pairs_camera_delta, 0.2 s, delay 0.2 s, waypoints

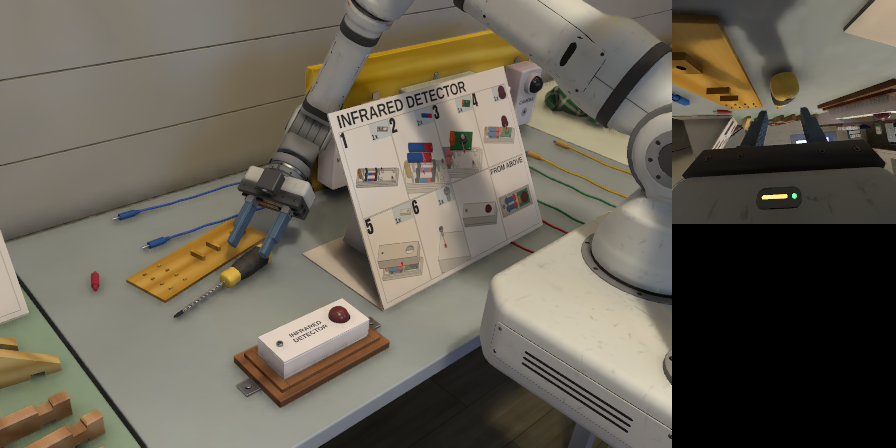R -134 31 1063, -41 85 -35, 89 28 -35, 46. Base. Camera 631, 6 -86 -51

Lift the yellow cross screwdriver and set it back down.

position x=-1 y=+19 z=+10 rotation rx=+0.4 ry=+0.6 rz=-0.4 | base forward=+0 left=+0 turn_left=+0.0
